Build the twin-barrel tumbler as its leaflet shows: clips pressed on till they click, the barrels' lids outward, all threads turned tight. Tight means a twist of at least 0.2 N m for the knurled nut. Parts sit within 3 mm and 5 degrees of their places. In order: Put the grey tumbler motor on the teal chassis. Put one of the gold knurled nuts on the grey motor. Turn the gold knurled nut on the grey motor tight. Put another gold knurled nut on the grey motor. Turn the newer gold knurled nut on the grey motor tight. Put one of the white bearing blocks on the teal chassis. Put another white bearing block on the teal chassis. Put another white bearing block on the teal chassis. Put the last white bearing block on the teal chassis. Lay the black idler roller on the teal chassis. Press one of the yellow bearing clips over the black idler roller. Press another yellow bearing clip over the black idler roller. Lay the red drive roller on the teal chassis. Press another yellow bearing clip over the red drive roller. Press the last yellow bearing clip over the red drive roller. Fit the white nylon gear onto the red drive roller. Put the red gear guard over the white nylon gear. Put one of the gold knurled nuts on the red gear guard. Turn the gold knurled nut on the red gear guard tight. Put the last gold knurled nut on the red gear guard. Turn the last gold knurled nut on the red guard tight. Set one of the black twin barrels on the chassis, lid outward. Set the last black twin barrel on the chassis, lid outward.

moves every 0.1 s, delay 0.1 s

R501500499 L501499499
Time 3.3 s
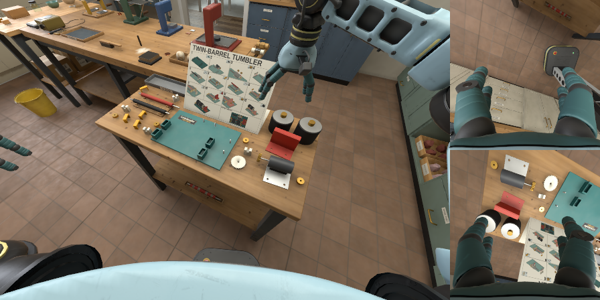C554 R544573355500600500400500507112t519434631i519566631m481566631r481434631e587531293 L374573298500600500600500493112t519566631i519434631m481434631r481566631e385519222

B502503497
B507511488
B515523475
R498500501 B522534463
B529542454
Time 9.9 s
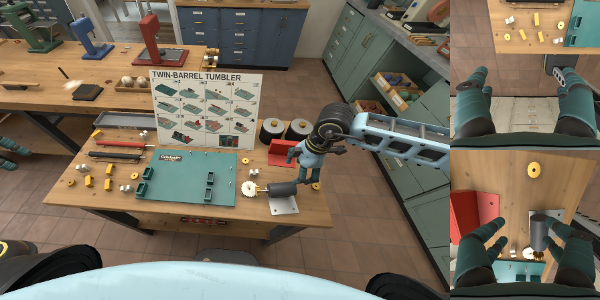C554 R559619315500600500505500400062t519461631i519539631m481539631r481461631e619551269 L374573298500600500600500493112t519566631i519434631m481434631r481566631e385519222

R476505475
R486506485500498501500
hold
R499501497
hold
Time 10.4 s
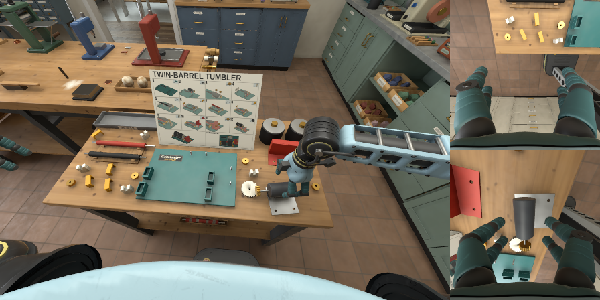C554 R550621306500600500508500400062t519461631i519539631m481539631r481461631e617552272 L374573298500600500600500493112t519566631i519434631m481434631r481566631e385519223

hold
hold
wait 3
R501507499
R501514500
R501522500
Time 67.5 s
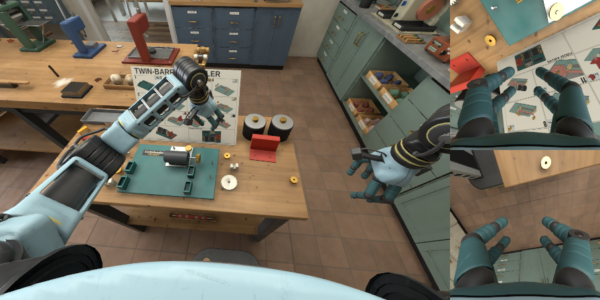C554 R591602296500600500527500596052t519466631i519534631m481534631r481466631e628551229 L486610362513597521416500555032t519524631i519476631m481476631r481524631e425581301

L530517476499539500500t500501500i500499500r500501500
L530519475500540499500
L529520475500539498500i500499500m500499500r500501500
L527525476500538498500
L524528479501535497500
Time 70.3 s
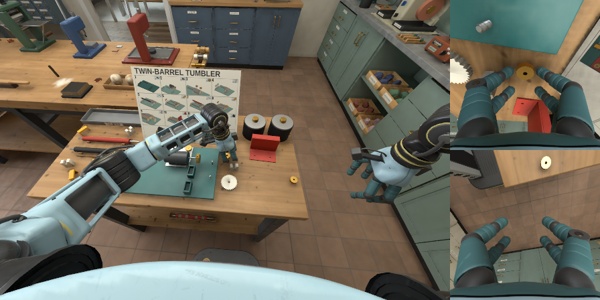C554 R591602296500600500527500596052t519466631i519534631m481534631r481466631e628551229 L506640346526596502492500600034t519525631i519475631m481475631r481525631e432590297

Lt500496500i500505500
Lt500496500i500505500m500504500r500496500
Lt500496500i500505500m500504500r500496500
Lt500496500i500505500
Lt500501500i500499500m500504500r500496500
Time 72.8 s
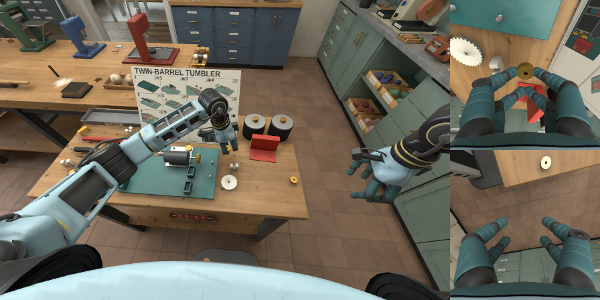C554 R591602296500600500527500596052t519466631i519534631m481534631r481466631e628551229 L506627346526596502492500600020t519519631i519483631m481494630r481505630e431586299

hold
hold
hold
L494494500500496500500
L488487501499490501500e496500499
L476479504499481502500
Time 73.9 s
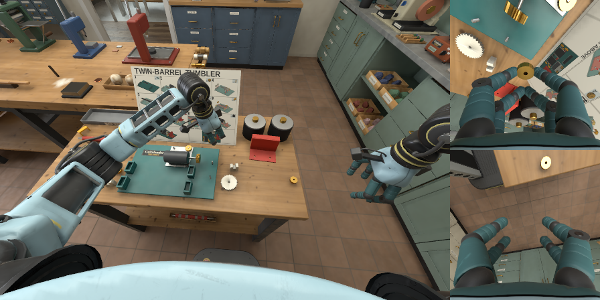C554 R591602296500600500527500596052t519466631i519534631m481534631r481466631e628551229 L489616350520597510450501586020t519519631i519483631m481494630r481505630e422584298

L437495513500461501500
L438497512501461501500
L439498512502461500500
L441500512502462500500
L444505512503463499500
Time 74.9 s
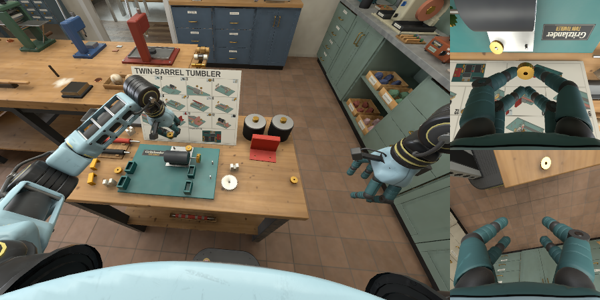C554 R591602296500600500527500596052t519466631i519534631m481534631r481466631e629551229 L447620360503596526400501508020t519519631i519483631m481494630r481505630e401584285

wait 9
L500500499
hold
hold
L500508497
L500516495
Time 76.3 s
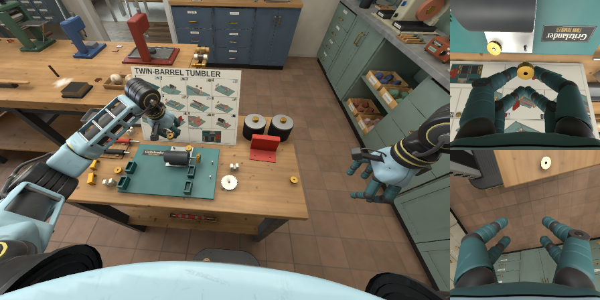C554 R591602296500600500527500596052t519466631i519534631m481534631r481466631e629551229 L447621360503596526400501507020t519519631i519483631m481494630r481505630e401584285

L500523493
L499524492
L499519494
L499512496
L500507498
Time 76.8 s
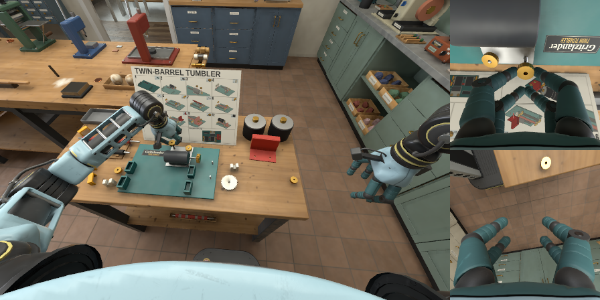C554 R591602296500600500527500596052t519466631i519534631m481534631r481466631e629551229 L447630358503596527400501507020t519519631i519483631m481494630r481505630e400587282

L500505499
L500504499
L500503499
L500503499
L500504499
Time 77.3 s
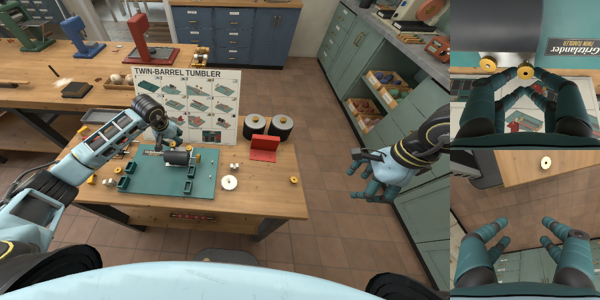C554 R591602296500600500527500596052t519466631i519534631m481534631r481466631e629551229 L447632358503596526400501507020t519519631i519483631m481494630r481505630e400588281

L499508499
L499511499
L500509499
hold
hold
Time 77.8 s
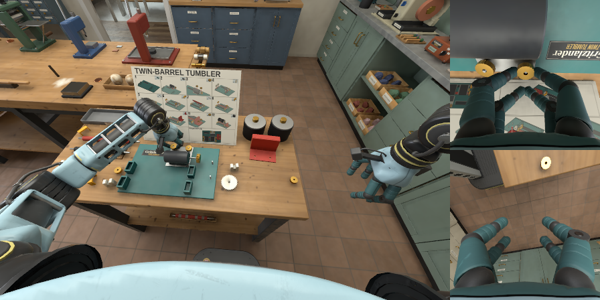C554 R591602296500600500527500596052t519466631i519534631m481534631r481466631e629551229 L447635358503596526400501507020t519519631i519483631m481494630r481505630e401589281

hold
Lt500496499i500507498m500506497r500494497
Lt501500500i500501500m500499500r500499500
Lt500502500i500498500m500498500r500502500
Lt500504500i500495500m500496500r500504500
L499500499t500506500i500493500m500489500r500512500
Lt500506500i500496500m500487500r500514500
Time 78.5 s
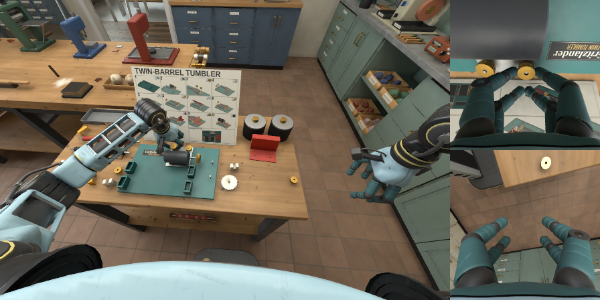C554 R591602296500600500527500596052t519466631i519534631m481534631r481466631e629551229 L447635358503596526400501507025t519522631i519481631m481492631r481507631e401589281

Lt500501500i500499500
Lt500496500r500507500
L500499504m500497500
L500499513
L496499507500500501500
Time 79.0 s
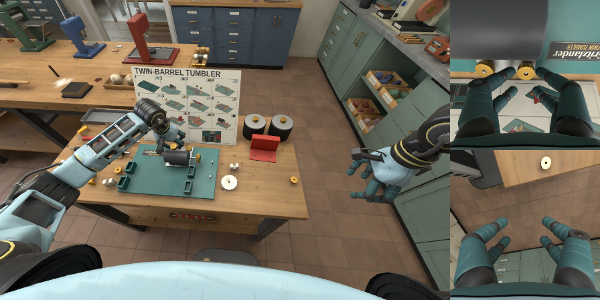C554 R591602296500600500527500596052t519466631i519534631m481534631r481466631e629551229 L447635358503596526400501507030t519523631i519477631m481479631r481521631e401589281

L489499486
L491499471
L504499474
L515500494
L519500522
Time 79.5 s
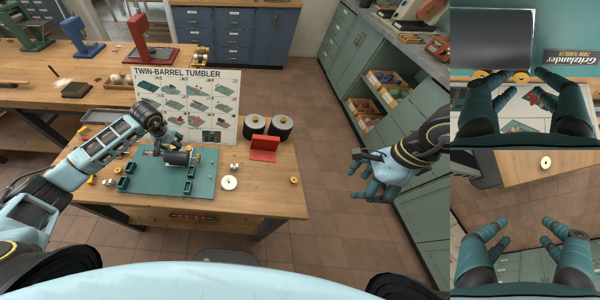C554 R591602296500600500527500596052t519466631i519534631m481534631r481466631e628551229 L445635354502596527400500507029t519522631i519476631m481478631r481522631e398588278

L509500533
L492499527
L482500504t499495499
L479499476
L491498464
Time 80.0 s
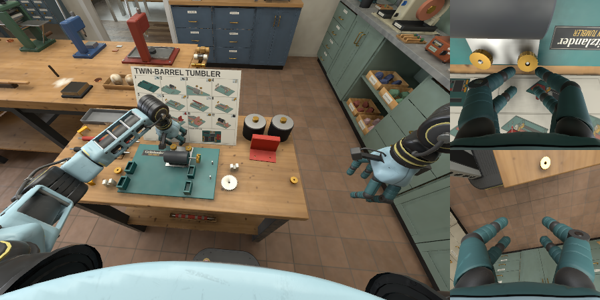C554 R591602296500600500527500596052t519466631i519534631m481534631r481466631e628551229 L446636361502597526400500507029t519523631i519477631m481478631r481522631e403588283

L508499471
L518500495i500505499
L520501523
L509501534
L492499527
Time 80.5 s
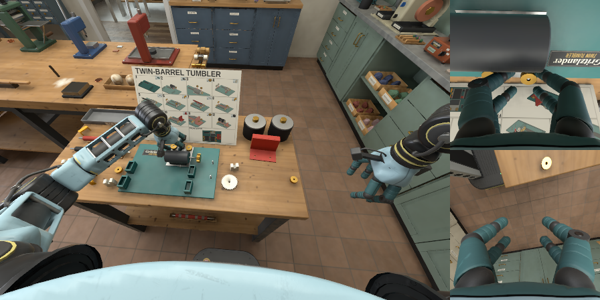C554 R591602297500600500527500596052t519466631i519534631m481534631r481466631e629551230 L448636356502596526400500507030t518524631i519478631m481478631r481522631e401589281

L482500503
L479498476
L491498464
L508499471
L518500495i500505499
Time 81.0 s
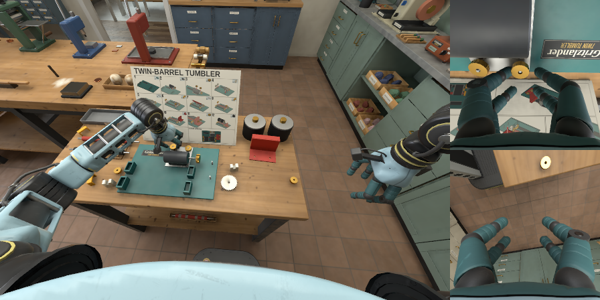C554 R591602296500600500527500596052t519466631i519534631m481534631r481466631e628551229 L444635356502596527400500507032t518522631i519474632m481478631r481522631e398588279

L520501523
L508501534i500501500
L492499527t500498500
L482500504
L479498476
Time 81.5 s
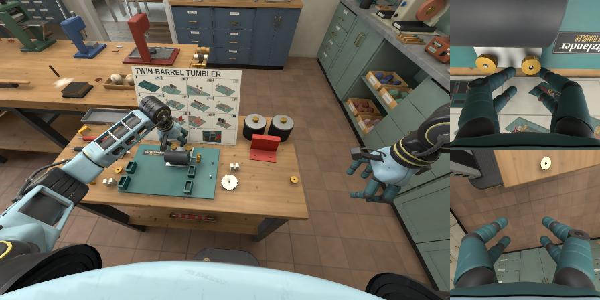C554 R591602296500600500527500596052t519466631i519534631m481534631r481466631e629551229 L448636362502597526400500507029t518524631i519478631m481478631r481522631e405589284

L491498464
L508499471
L518500495
L520501523
L508501534
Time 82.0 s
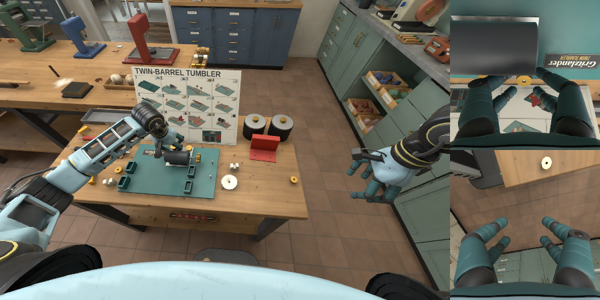C554 R591602296500600500527500596052t519466631i519534631m481534631r481466631e629551230 L447635354502596527400500507028t518522631i519477631m481478631r481522631e399589279

L492499527
L482500503
L479498475
L491498464
L508499471
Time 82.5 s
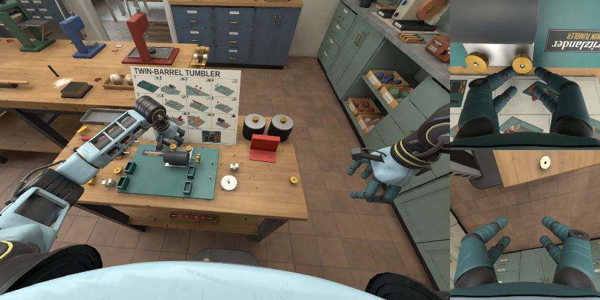C554 R591602296500600500527500596052t519466631i519534631m481534631r481466631e628551229 L444636359502596526400500507029t518522631i519477631m481478631r481522631e401588281

L518500495
L520501523
L508501534
L492499527
L482500504
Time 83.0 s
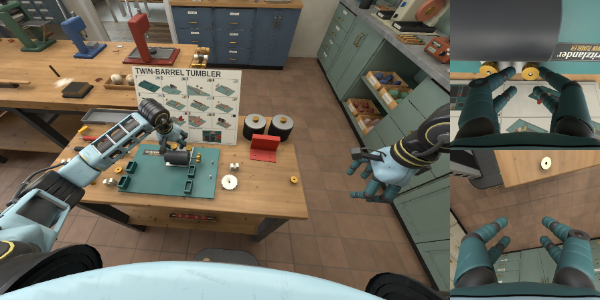C554 R591602297500600500527500596052t519466631i519534631m481534631r481466631e629551230 L449636360502597526400500507033t519527632i519478631m481478631r481522631e404590283

L479498476
L491498464
L508499471
L518500495
L520501523
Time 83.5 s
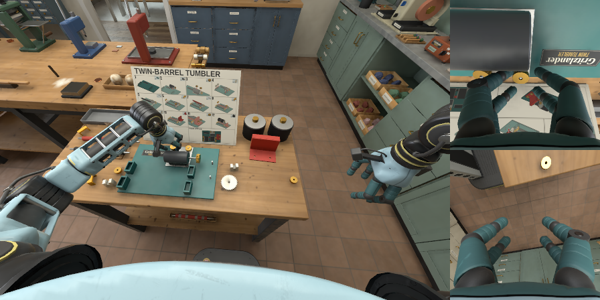C554 R591602296500600500527500596052t519466631i519534631m481534631r481466631e629551229 L445635354502596527400500507030t518522631i519476632m481478631r481522631e398589278

L508501534
L492499527
L482500503t500495499
L479498475
L491499464
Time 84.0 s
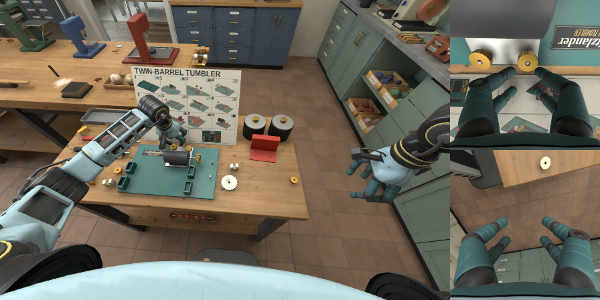C554 R591602296500600500527500596052t519466631i519534631m481534631r481466631e628551229 L446636362502597526400500507028t519522631i519478631m481478631r481522631e403589283

L508499471
L518500495
L520500523
L508500534
L492499527
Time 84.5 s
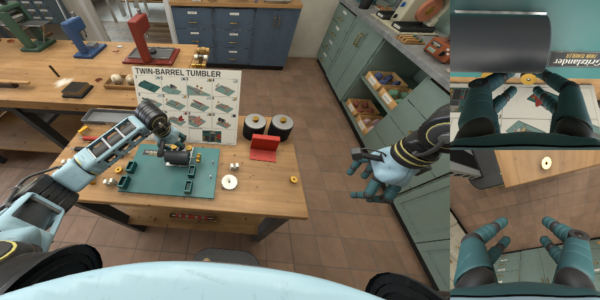C554 R591602297500600500527500596052t519466631i519534631m481534631r481466631e629551230 L448636356502596526400500507030t519523631i519478631m481478631r481522631e402590281

L482500503
L479499476
L491499464
L508499471
L518500495
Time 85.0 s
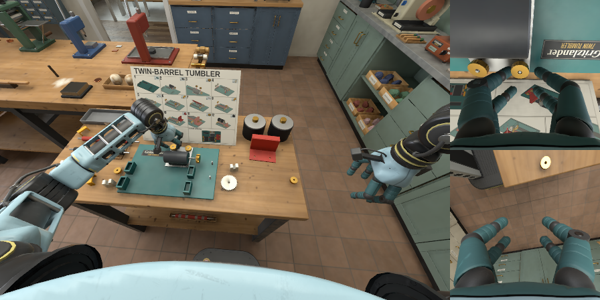C554 R591602296500600500527500596052t519466631i519534631m481534631r481466631e628551229 L444636356502596527400500507032t519522631i519473632m481478631r481522631e399589279

L520501523
L508501534
L492499527
L482499503
L479498476
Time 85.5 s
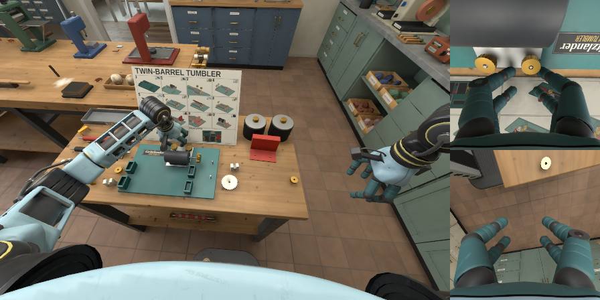C554 R591602296500600500527500596052t519466631i519534631m481534631r481466631e629551229 L448636362502597526400500507029t519523631i519478631m481478631r481522631e405589284

L491499464
L508500471
L518500495
L520500523
L511500532
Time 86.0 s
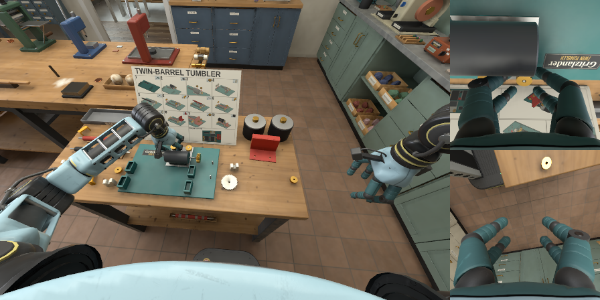C554 R591602296500600500527500596052t519466631i519534631m481534631r481466631e629551230 L447636354502596527400500507028t519522631i519477631m481478631r481522631e400589279

L498500522
L492500504
L490499489
L494498484
hold
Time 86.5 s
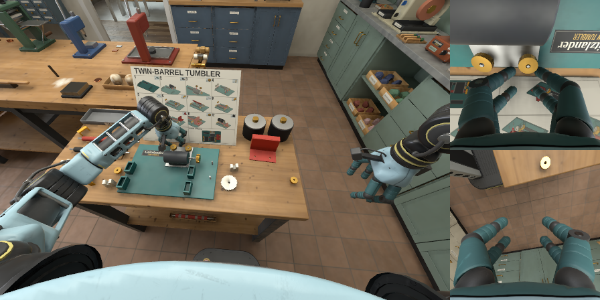C554 R591602296500600500527500596052t519466631i519534631m481534631r481466631e628551229 L447636360502597526400500507028t519522631i519478631m481478631r481522631e403589282

L499500495
hold
hold
hold
L500499508
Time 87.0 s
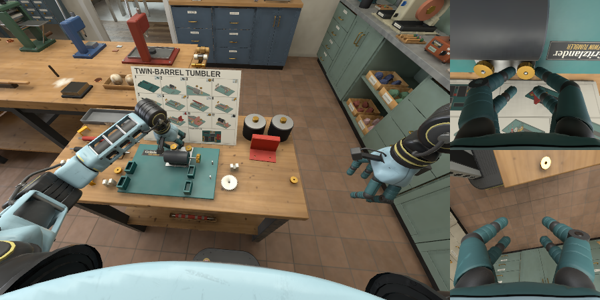C554 R591602296500600500527500596052t519466631i519534631m481534631r481466631e628551229 L447636358502596526400500507028t519522631i519478631m481478631r481522631e401589281

L499499513
L493500498
L488500477
L497499471
L510499481
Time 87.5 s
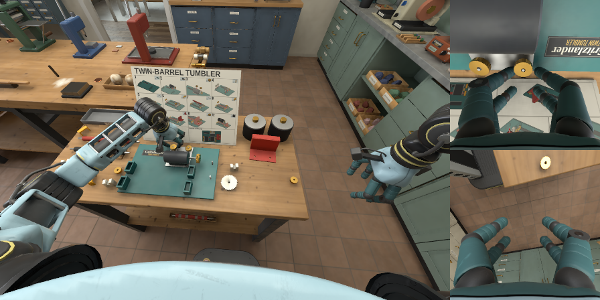C554 R591602296500600500527500596052t519466631i519534631m481534631r481466631e628551229 L445636358502596526400500507029t519522631i519476632m481478631r481522631e400589280

L518499508
L516501530
L500500532
L487500518
L480499489
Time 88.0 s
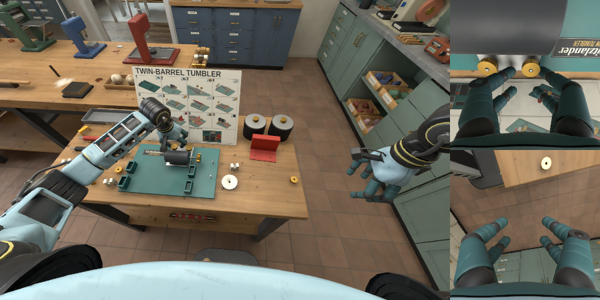C554 R591602297500600500527500596052t519466631i519534631m481534631r481466631e629551230 L449636361502597526400500507031t519525631i519478631m481478631r481522631e405590284

L483499467
L499499466
L513500481
L520500510i500504499
L516501531
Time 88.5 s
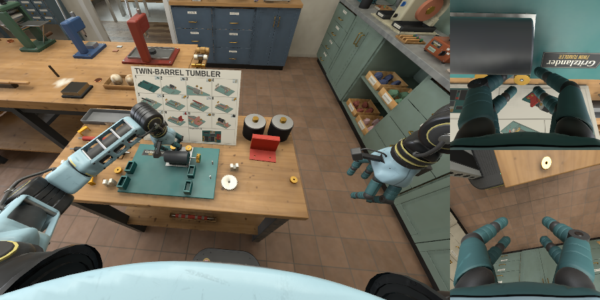C554 R591602296500600500527500596052t519466631i519534631m481534631r481466631e629551230 L446636354502596527400500507029t519522631i519477632m481478631r481522631e399589279

L500500531
L487499517
L480499489
L483498467
L499499466
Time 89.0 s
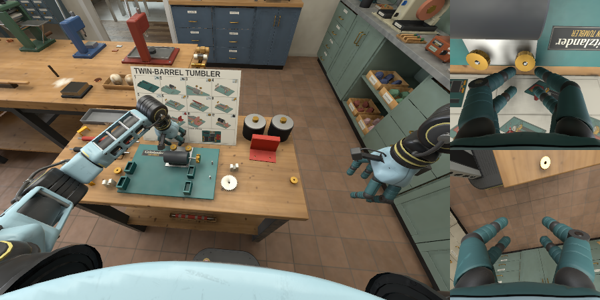C554 R591602296500600500527500596052t519466631i519534631m481534631r481466631e628551229 L445636361502597526400500507028t519522631i519478631m481478631r481522631e402589282

L514500480
L520500510
L516501531i500501500
L500500532
L486499517
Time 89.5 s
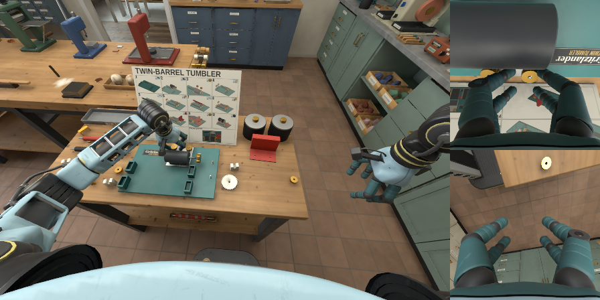C554 R591602297500600500527500596052t519466631i519534631m481534631r481466631e629551230 L449636358501597526400500506032t519526632i519478631m481478631r481522631e403590282

L480499489
L483498467
L500499466
L514500481
L520500510i500504499
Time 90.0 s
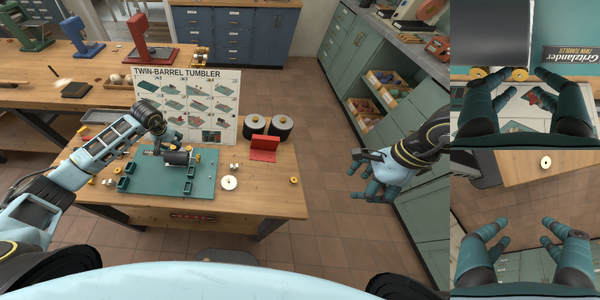C554 R591602296500600500527500596052t519466631i519534631m481534631r481466631e628551229 L444636355502596527400500507031t519522631i519474632m481478631r481522631e398589278

L516501531
L500500531
L486500517
L480499489t499496499
L483498467t500499500
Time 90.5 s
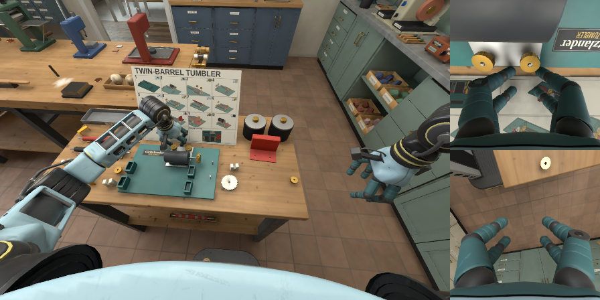C554 R591602296500600500527500596052t519466631i519534631m481534631r481466631e628551229 L447636362502597526400500507029t519523631i519478631m481478631r481522631e404590283

L499498467
L514500481
L520500509
L516501531
L500499532
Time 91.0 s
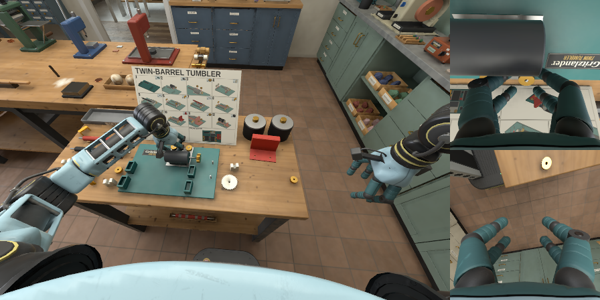C554 R591602296500600500527500596052t519466631i519534631m481534631r481466631e629551230 L448636355502596527400500507028t519522631i519477631m481478631r481522631e401590280

L487499517
L480499489t499496499
L483499467t500499500
L499499467
L514500480
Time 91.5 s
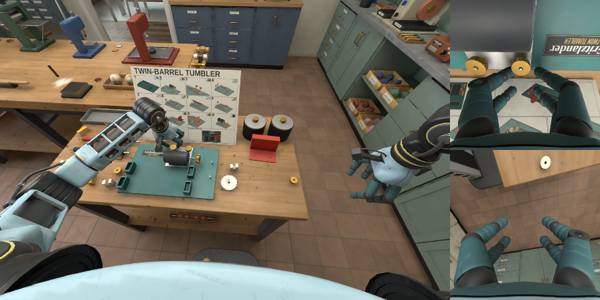C554 R591602296500600500527500596052t519466631i519534631m481534631r481466631e628551229 L444636358502596527400500507031t519522631i519475632m481478631r481522631e400589280

L520500509
L516500531
L500499532
L486499518t499496499
L480499489t499496499
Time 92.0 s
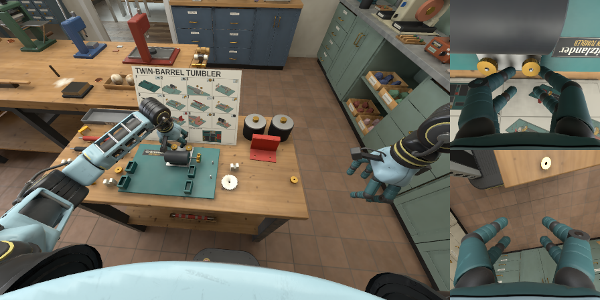C554 R591602296500600500527500596052t519466631i519534631m481534631r481466631e629551230 L449636361502597526400500507031t519525632i519478631m481478631r481522631e405590284

L483499467
L499499466
L514500480
L520500509
L516500531t500501500
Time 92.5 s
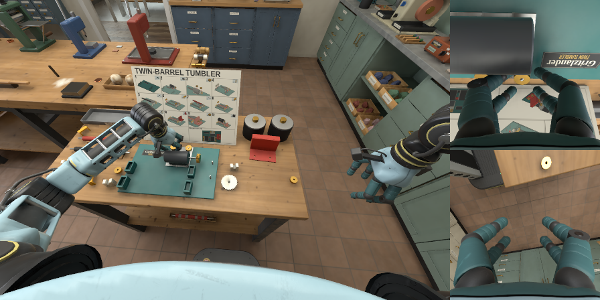C554 R591602296500600500527500596052t519466631i519534631m481534631r481466631e629551230 L446636354502596527400500507029t518522631i519477631m481478631r481522631e399590278

L500500532
L487500518t500496499
L480499489t500496499
L483498467t500499500
L499498466
